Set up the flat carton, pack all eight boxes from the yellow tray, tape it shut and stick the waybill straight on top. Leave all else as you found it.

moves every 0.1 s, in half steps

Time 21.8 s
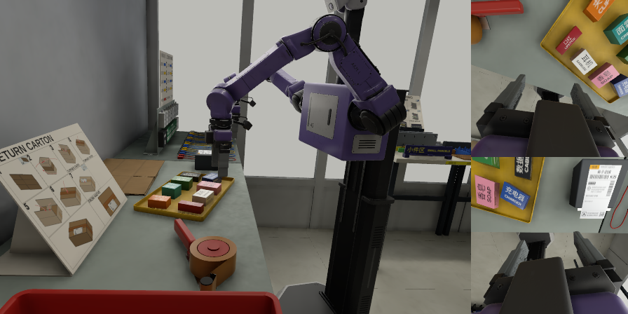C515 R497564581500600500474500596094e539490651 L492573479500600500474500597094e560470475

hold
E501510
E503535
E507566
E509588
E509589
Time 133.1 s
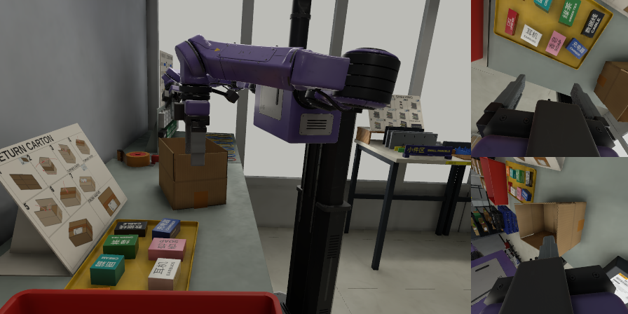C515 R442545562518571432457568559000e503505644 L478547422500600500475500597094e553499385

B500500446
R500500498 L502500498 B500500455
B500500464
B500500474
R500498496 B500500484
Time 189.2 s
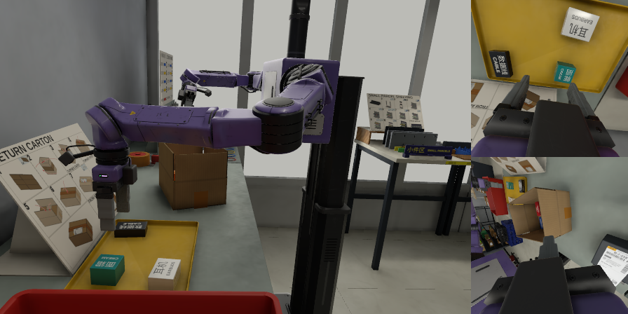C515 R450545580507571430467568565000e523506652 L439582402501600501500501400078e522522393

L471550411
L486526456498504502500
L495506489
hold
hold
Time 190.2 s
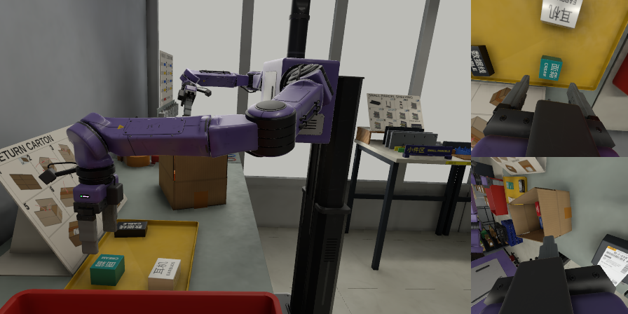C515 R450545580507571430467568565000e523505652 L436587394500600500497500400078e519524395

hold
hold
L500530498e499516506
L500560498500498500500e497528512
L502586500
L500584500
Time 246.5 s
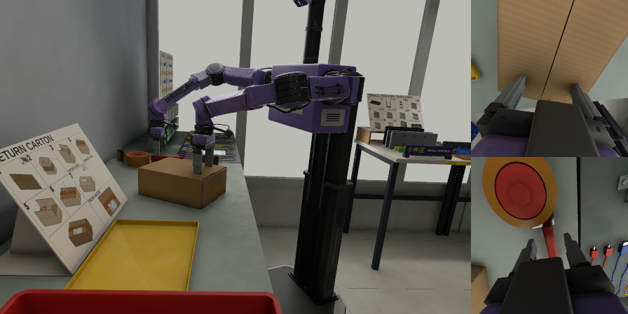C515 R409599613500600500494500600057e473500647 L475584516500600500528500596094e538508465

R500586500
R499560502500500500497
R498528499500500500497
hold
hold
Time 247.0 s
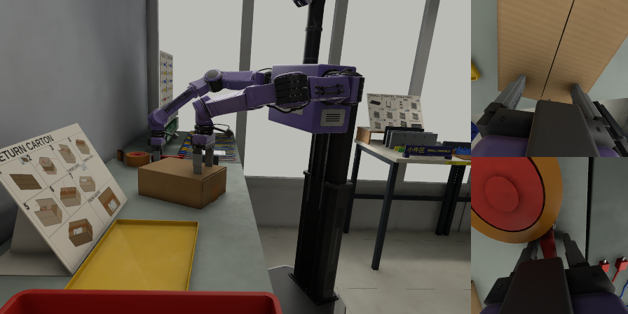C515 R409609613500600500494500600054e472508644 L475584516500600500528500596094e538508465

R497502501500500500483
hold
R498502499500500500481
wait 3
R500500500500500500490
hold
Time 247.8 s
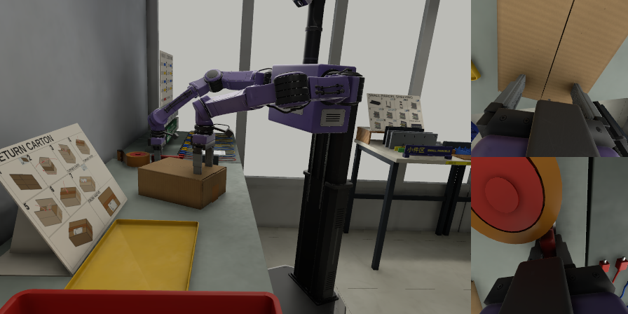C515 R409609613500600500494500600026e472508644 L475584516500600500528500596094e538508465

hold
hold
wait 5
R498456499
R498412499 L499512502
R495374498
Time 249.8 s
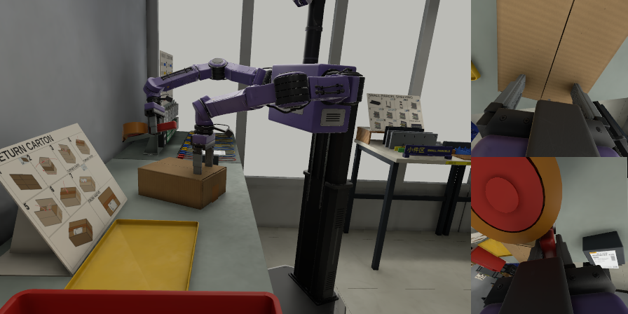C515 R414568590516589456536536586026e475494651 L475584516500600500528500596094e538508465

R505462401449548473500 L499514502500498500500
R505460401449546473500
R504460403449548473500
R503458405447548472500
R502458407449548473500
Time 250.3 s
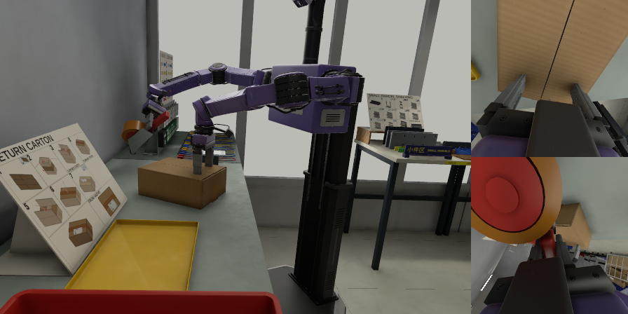C515 R415560569511561422571550550026e476499654 L475584516500600500528500596094e539508465

R500456406449548473500
R499458408449548471500
R499458410449548471500
R500458412449548471500
R500456412449548471500
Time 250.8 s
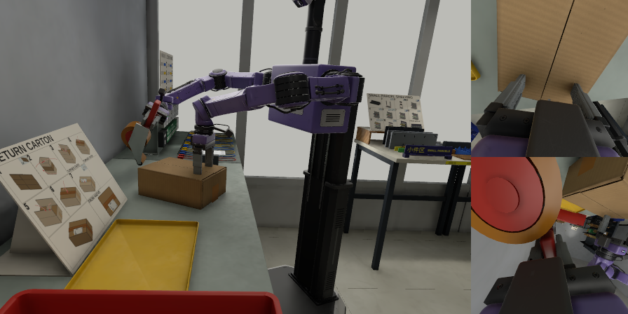C515 R415551548490528404591542502026e476506657 L475584516500600500528500596094e539508465

R501458415449548471500
R499460419451546472500
R498464427453544473500
R496474450467532481500
R497486477481520489500
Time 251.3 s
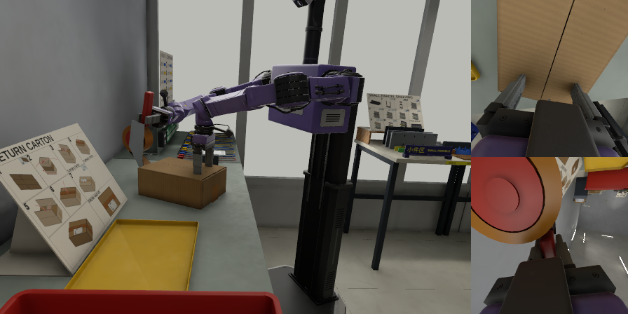C515 R415543533463501407591518464026e479528654 L475584516500600500528500596094e539508465

R496494498 L498514504
hold
R498500499 L499514502
hold
R508510492
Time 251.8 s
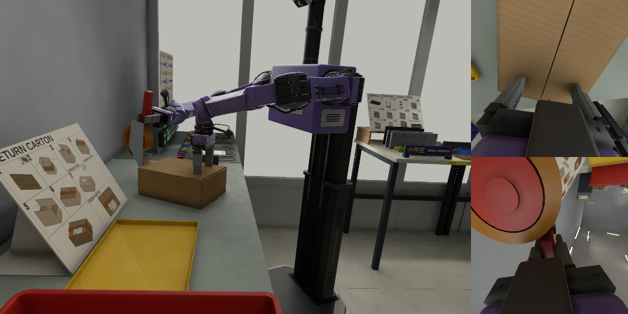C515 R415543533461500408591517462026e480532654 L475584516500600500528500596094e538508465

R524520486
R531522483
R531512485
R525502489
R522500490
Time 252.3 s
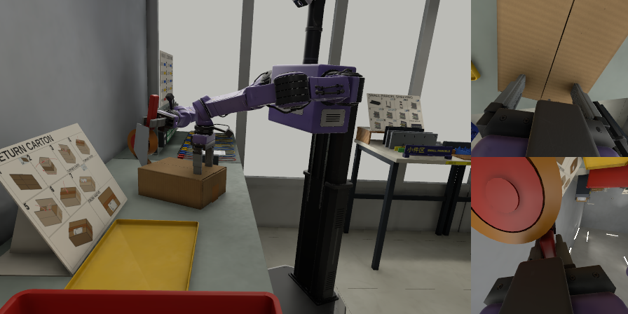C515 R421546530461500408590519462026e483538653 L475584516500600500528500596094e538508465

R517488492
R511474494
R506458496
R503454497
R502454496
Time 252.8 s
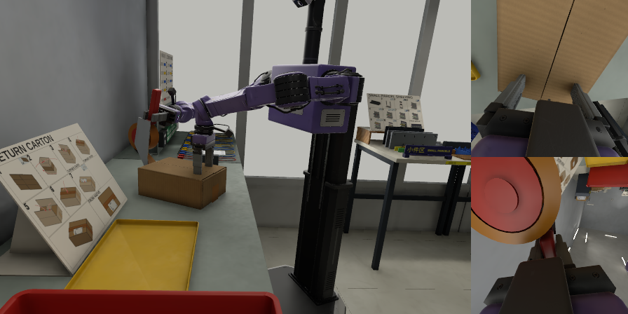C515 R423540529461500408590521462026e483538654 L475584516500600500528500596094e539508465

R504454495
R507458494498498495500
R514464493
R520478489499498497500
R525488487
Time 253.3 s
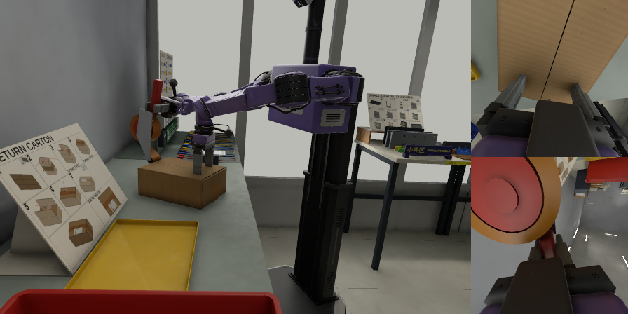C515 R425532528462500408591519462026e482534655 L475584516500600500528500596094e539508465

R526498485500500504500
R525504489501500507500
R525508489503500508500
R524510491504500506500 L498514504
R527512488504500506500
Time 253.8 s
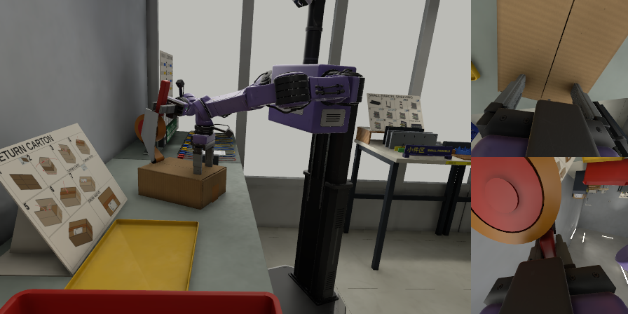C515 R431532526462500408590524463026e484540654 L475584516500600500528500596094e538508465

R530512487502500505500
R533512484502500505500
R536512483503500503500 L498512504500500500460
R534512482503500503500 L496492505507508503460
R531512485 L491468500514522508463
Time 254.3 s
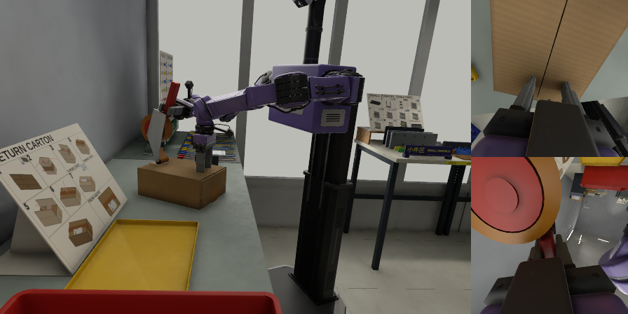C515 R439532523461499408587531463026e487546652 L475583517499600502530499595041e538509465

R523510484502500501500 L482458487522530514500
R519510487 L472466479525536518491e534518467
R515510491501498498500 L465484471526536516500e532532473
R511510496 L460494471526536516490e526540481
R506510496500500500500 L458494471524536515500
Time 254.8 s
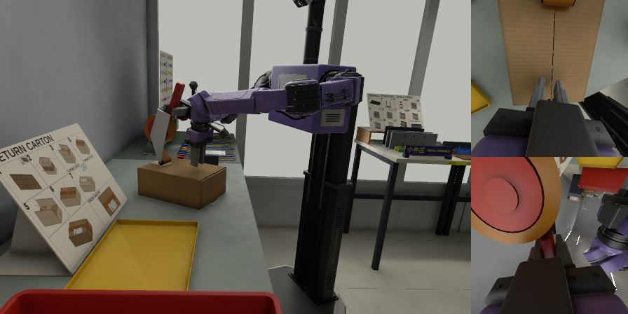C515 R443533521462500408587534464026e488548651 L469578512490597522555487582021e545512459

R507510494 L458494471523536517491
R510510493 L461494470523536517500
R511510494 L461494470525536518494
R511510494499500497500 L462494472526536516500
R509510495501500498500 L462494472526536516495
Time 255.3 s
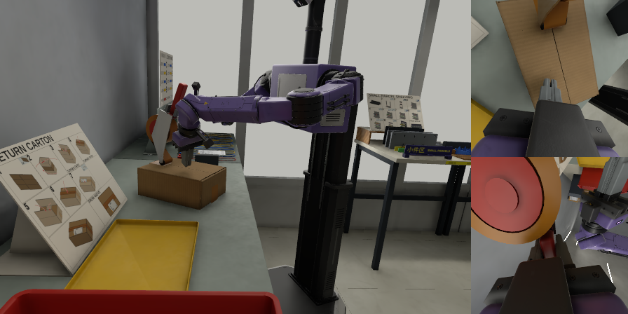C515 R445533520461499408586535463026e489550650 L460576506488590542577482561000e547518458

R511510494 L470506478520528513500
R511510494501498498500 L480522482513518510500e493532515
R517510492 L490538493506510505500
R517510492501500498500 L497548497
L498540499
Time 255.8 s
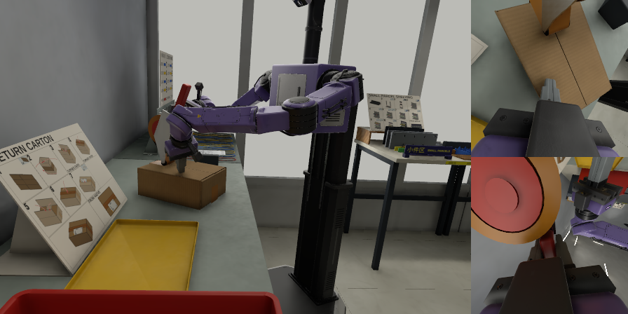C515 R448533519461500408585537464026e490551649 L457582503489585551585482549000e545525462

R506510496499500497500
hold
hold
hold
R516512489502500501500 L500514500
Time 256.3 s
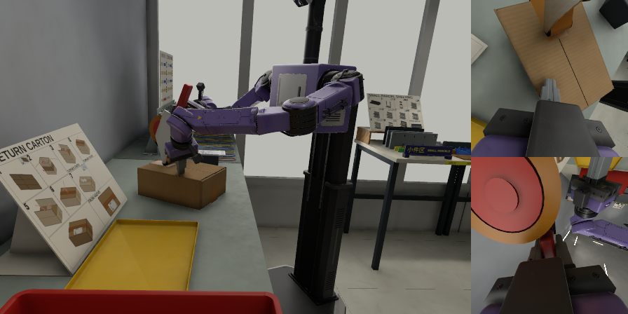C515 R449533518462499408585538464026e491552648 L457582503488585551585482549000e545525462

R535514481503500503500e520532480
R552516473504500506500e527540473 L498516499
R554516472504502506500e528540471
R555516470504502506500e527534473
R552516471504500506500e526532472 L498518499
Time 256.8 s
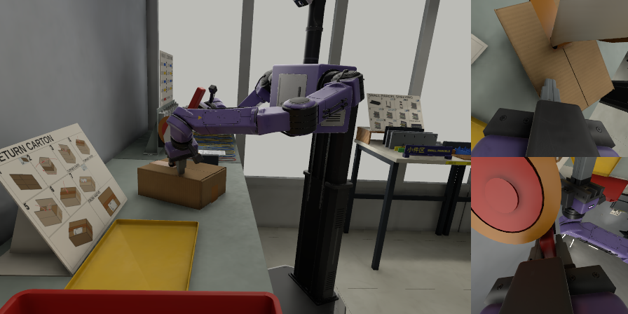C515 R461534514460499408581546465026e495558644 L457582503488585551585482549000e545525462

R553516469504500506500e526532470
R555516470504500506500
R558518469505500509500
R562518469505500509500
R565520468505498509500
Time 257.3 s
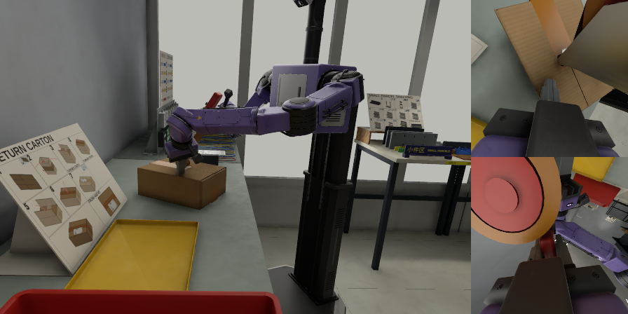C515 R472536508460499408577555466026e500564638 L457582503488585551585482549000e545525462

R566520466506500507500
R566520466504498506500
R566520466504500506500
R567520467503498508500e543528467
R567520467504498506500e546526466
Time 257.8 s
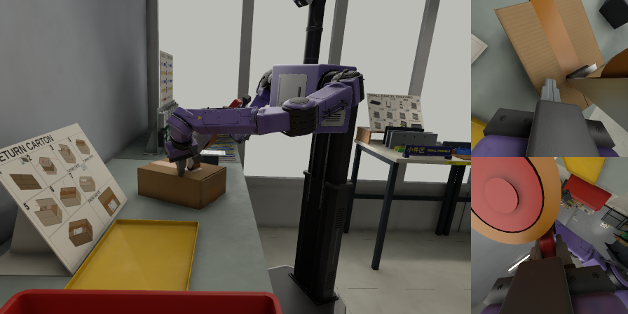C515 R489539501460499408570565469026e506569630 L457582503488585551585482549000e545525462

R567520467506498507500
R565520468506500507500
R559520471504500506500
R551518474504500506500
R543518477502498505500
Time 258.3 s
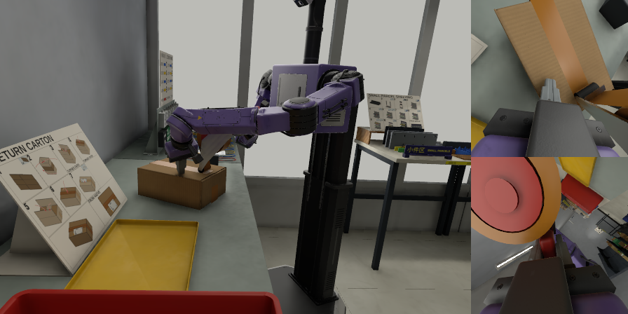C515 R502542495460500408563572472026e514573624 L457582503488585551585482549000e545525462

R543516477502498505500
R543516477502498505500
R543516477503500503500
R538516480503500503500
R532512482502500501500
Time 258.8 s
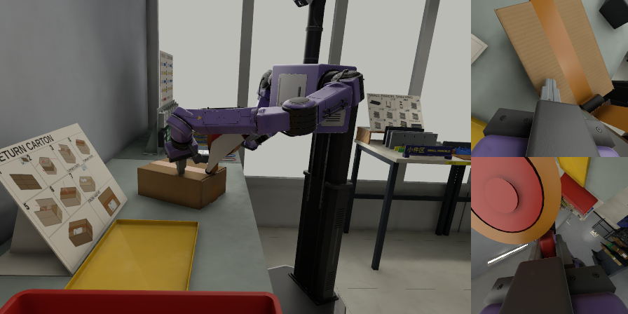C515 R512544491460499408558578474026e519575619 L457582503488585551585482549000e545525462

R529512484502500501500e528508486
R526510485e530508487
R526510485500500500500e527506488
R524510486502500501500e520504489
R516510489501498507500e511502494
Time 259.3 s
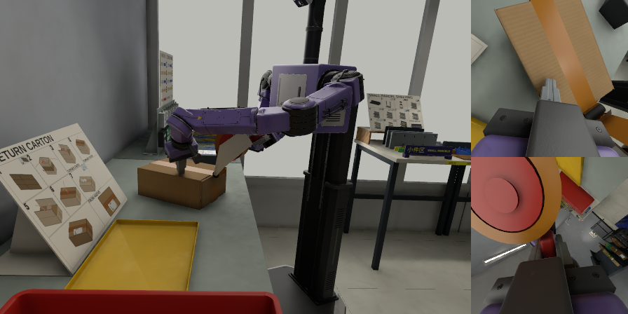C515 R518546488460500408557578475026e525576616 L457582503488585551585482549000e545525462

R507514494503498508500
R497516497503500508500
R496516500504500506500
R490514502504500506500
R486512502
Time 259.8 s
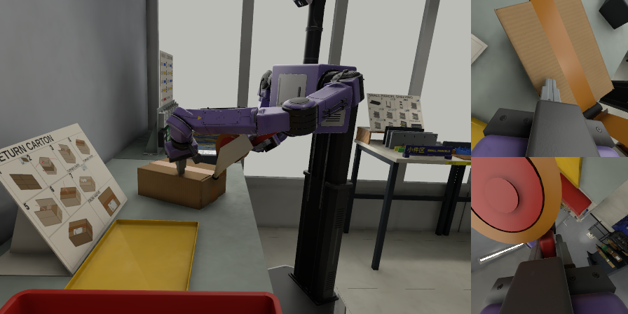C515 R519550488461500408555580477026e525576617 L457582503488585551585482549000e545525462

R481508504502500505500
R478512505503500508500
R480520506
R483530503
R486538502 L500518500
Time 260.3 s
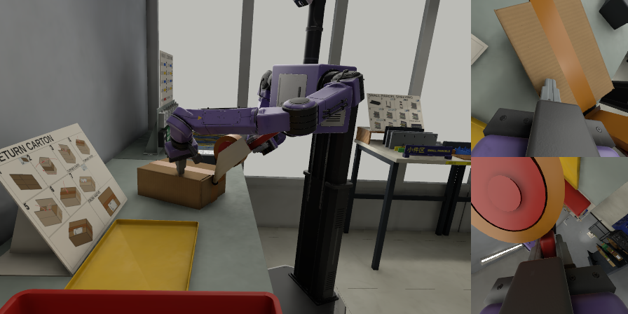C515 R517553489461500408556580476027e525576619 L457582503488585551585482550000e545525462

R486538502503502508500
R474518508501502498500
R463492514495502487500e492500514
R452470518492500479500e484496512
R451464517489500475500e482496512
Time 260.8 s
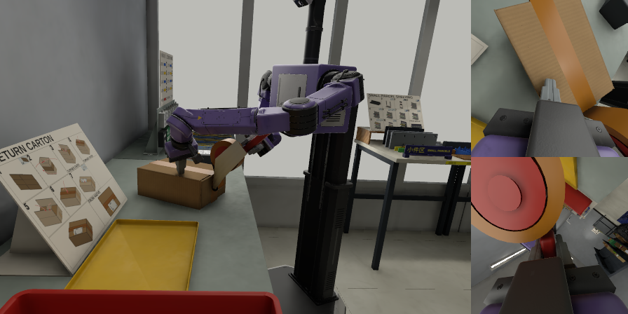C515 R512554491461500408565571473027e525577621 L457582503488585551585482550000e545525462

R451462517489500475500e478494510 L501518498
R456466515488500477500e478494510
R466474511493500486500e482496507
Re488496503
hold
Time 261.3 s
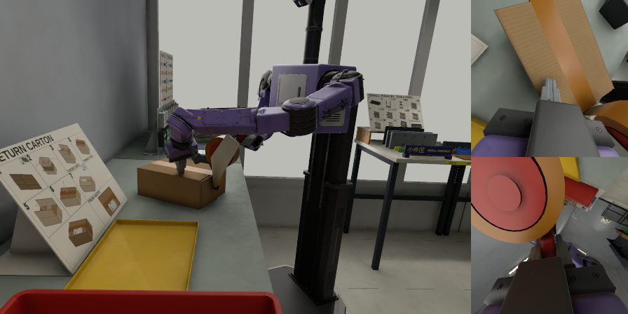C515 R506549493461500408576557468027e522576623 L457582503488585551585482549000e545525462

hold
hold
R520462489
R537422481
R517386490501500503500
R470386513497500497500e447478467
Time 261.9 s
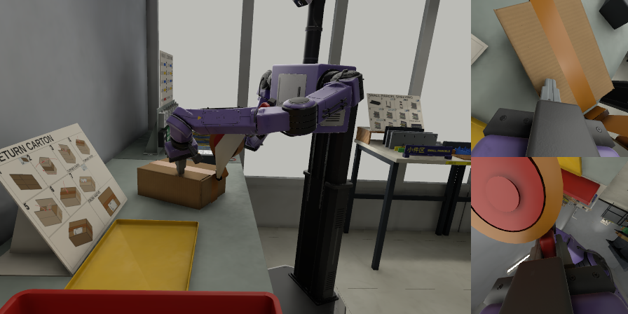C515 R510538492460500408574559468026e521575617 L457582503488585551585482549000e545525462

R416412541491498491500e434476516
R382442564485496489500e435478558
R362470574481498485500e440478590
R356480578479498482500e449474600
R355486580480500480500e456468599
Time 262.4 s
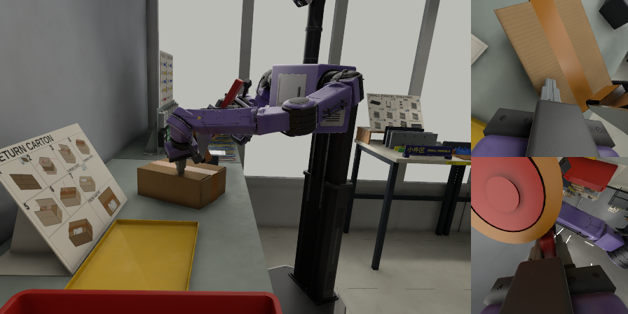C515 R487525504462494408581546464026e507569628 L457582503488585551585482549000e545525462

R355486580480498480500
R355486580480498480500
R355486580480498480500
R355486580480500480500
R358488579482498481500
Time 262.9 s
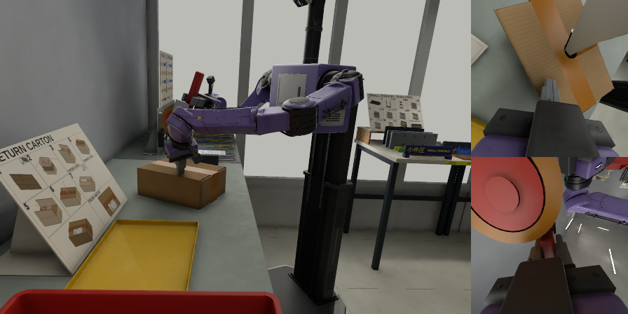C515 R457522522463486408588526461026e498559648 L457582503488585551585482549000e545525462

R369492577489494486500
R386498574497490492500
R411504568508486501500
R429510565516482507500
R446516563524478515500 L500518500
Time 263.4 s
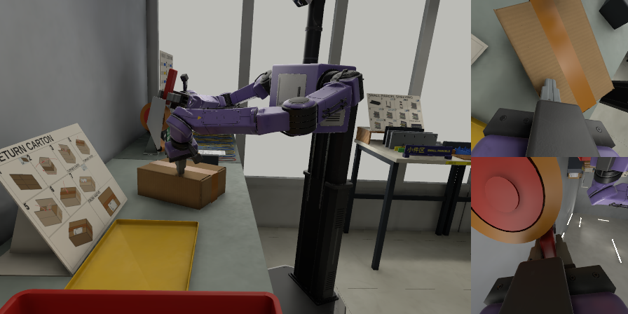C515 R434521538470486406593520468026e486531665 L457582503488585551585482549000e545525462

R461524564533474519500
R473532560540470524500e497400523
R479538563546466529500e498428510
R481544568551462534500e497444503
R481546572554458537500
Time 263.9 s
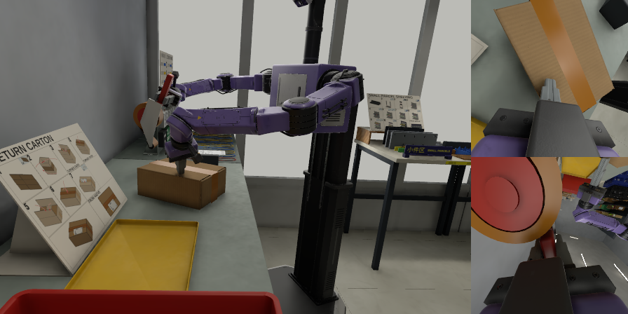C515 R428526551490506401592538493026e485508670 L457582503488585551585482550000e545525462

R480548574555456538500
R478550574558456537500 L501518498
R477548575558456537500
R474546578557456539500
R475546581555454538500
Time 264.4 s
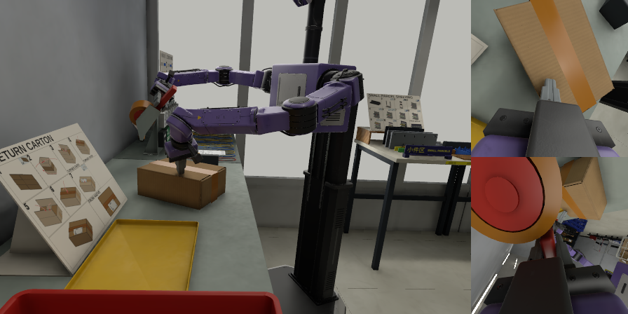C515 R424536569514546412574554540026e482500667 L457582503488585551585482550000e545525462

R473544580555454538500
R472544582555454538500
R471542581555456538500
R470542583555456538500e486482472
R467542584555456538500e490488478
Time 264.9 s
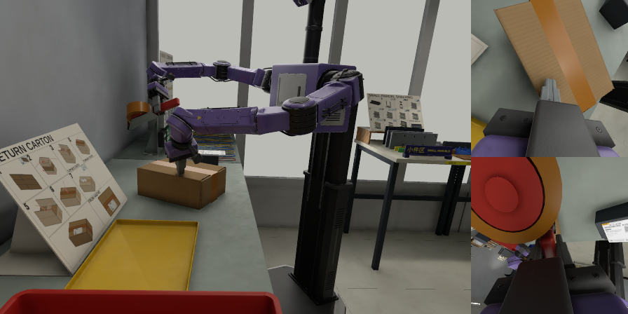C515 R418545590520583448537542583026e479494660 L457582503488585551585482550000e545525462

R464540585555454538500
R464538585555454538500
R463538582554456537500
R469556569547462532500
R473578551537470525500
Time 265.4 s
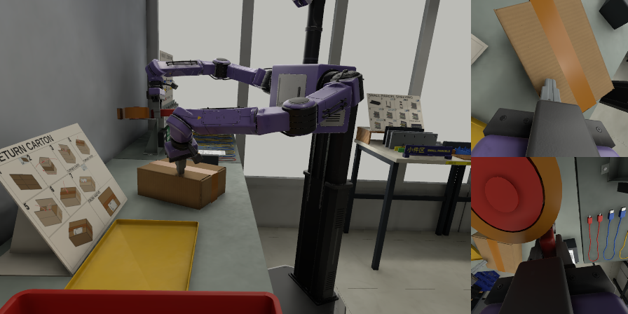C515 R411554609506599490501510599026e479492658 L457582503488585551585482550000e545525462

R483614528523480517500e492534499
R489640510e486550492
R496662498e486562487
R496666494e484566477
R497668492
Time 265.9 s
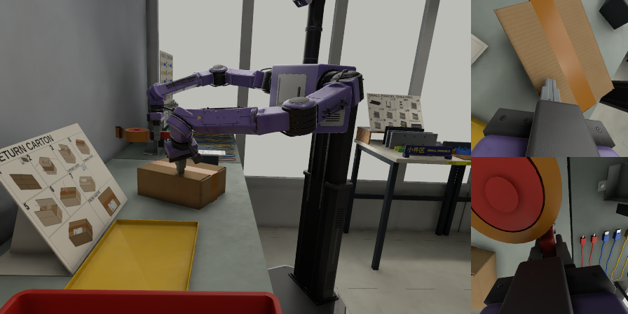C515 R409583614501600500493500600026e476502655 L457582503488585551585482550000e545525462

R497662492
R499628493
R499586493
R497542492
R500522491499498502529
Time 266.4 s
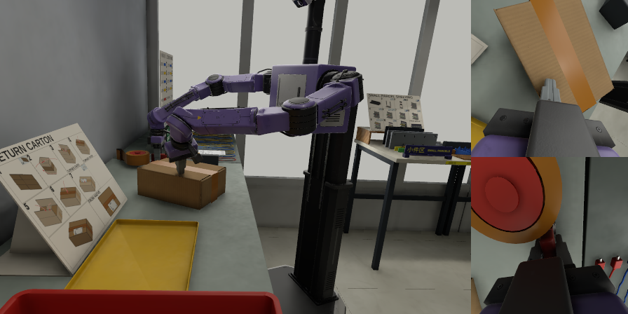C515 R409608614501600500492500600026e473513648 L457582503488585551585482550000e545525462

R499508493
hold
hold
hold
hold
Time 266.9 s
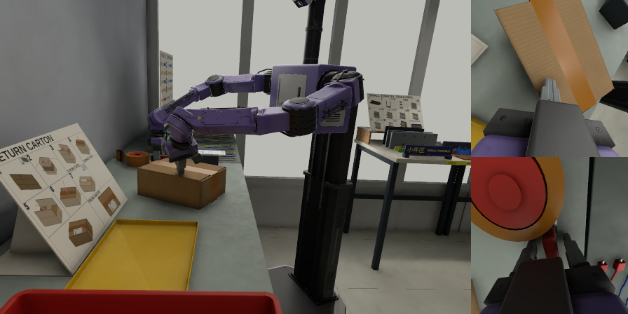C515 R409609614500600500492500600055e473514648 L457582503488585551585482550000e545525462

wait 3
R497504497
hold
hold
R497502497
hold
hold
R497448497500498500500e508478526 L501504498
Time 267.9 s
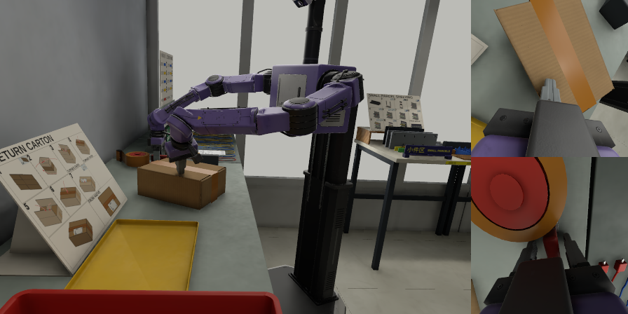C515 R409609613500600500492500600055e473514648 L457582503488585551585482550000e545525462

R500398491499494502494 L503490499498500499500
R507378466496478505500 L510482498496504500500
R523404438493460506491 L519478497494510504500
R535436411490442509500 L528482497491514505500
R538454394487430510493 L530490496489516504500
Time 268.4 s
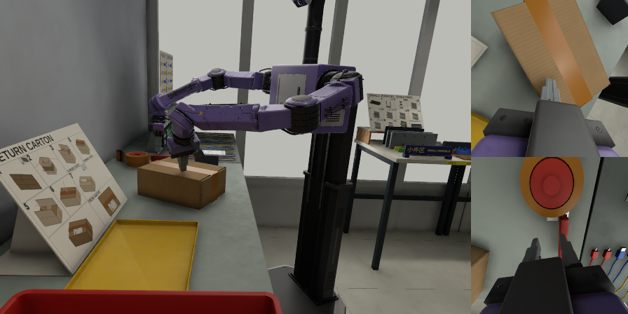C515 R412590604497600496472503596040e475505654 L459579503489587549587485546000e547523460

R540466386487426510500e497496492 L532494497489518504500
R540468384485424509492 L532496497489520504500e517498486
R542468385484424511500 L532496497491520505500
R542466385484424511492 L532496497491518505500
R545466384486424511500 L532494497489518504500
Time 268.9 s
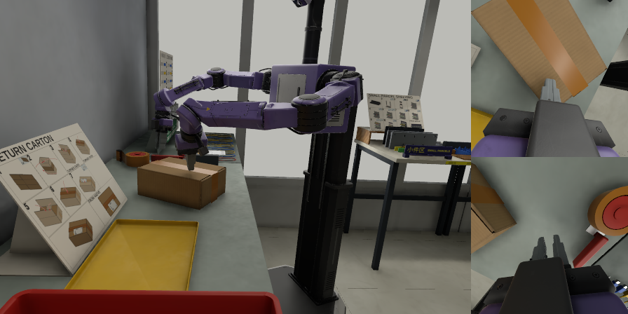C515 R420583582495599484428507569017e474504651 L466578502492590544593491536000e551522456

R545466384486424511492 L532494497489518506500
R545468384484424511500e487510459 L532494497489518504500
R544468386484426511491e487516455 L532496497491518505500
R545470389484426511500 L530496496491518505500
R542474396486430511500 L530500496491518505500
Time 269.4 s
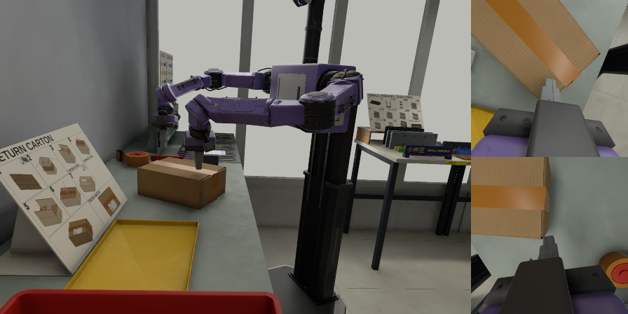C515 R430575554501596471401504511000e471505641 L473577502494593537598498522000e555520453

R533498421488446508500 L523510497492514503500
R521526448493466506500 L514522498495510502500e507514499
R508554477 L506536501
R501566494 L502540501
R500550500 L500530500
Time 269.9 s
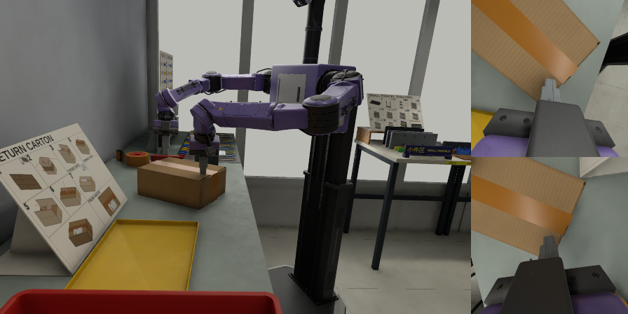C515 R435579542505594467401500485000e470510633 L476581501495594534599500515000e557522452

R502526501498500499500 L500514500
R500508500
hold
hold
R514508517 L494508499
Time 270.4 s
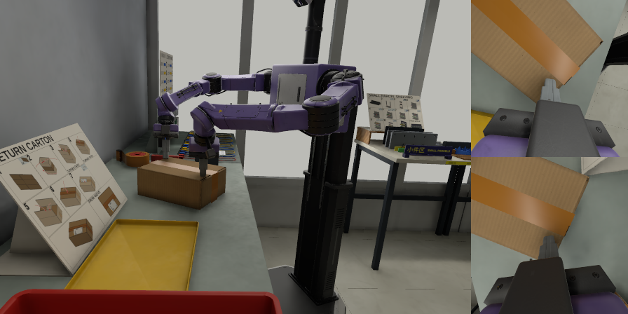C515 R435583543505594466401500485000e470511633 L476583501494594534599501515000e557523453

R529508533e506504544 L487510501
R542508547 L480510500
R543508550 L478512501
R544508548 L474512504
R543508546 L472512503
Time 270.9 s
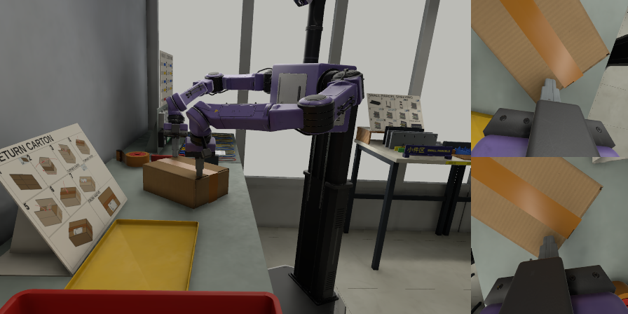C515 R444583552505594465401499485000e472510644 L473583502495594534599500515000e554523454

R546508545 L472512505
R549508543 L470512509
R551508542e519500550 L468512512e476510520
R552508541 L467512514e475512522
R554508537 L467512516
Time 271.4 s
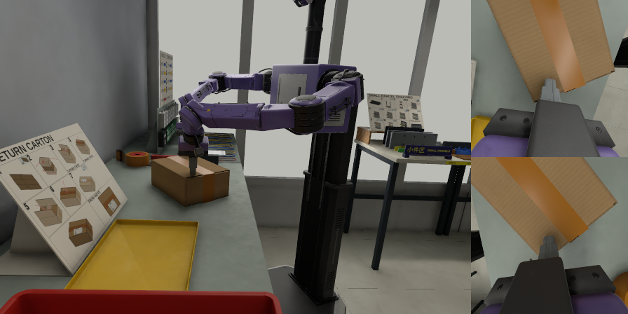C515 R454583560504594465401499485000e476509655 L467583504495594534599500515000e549523458

R554508535 L466512518
R556508532 L465512524
R557508530 L465512528
R558508526 L464512532
R559508524 L462512536
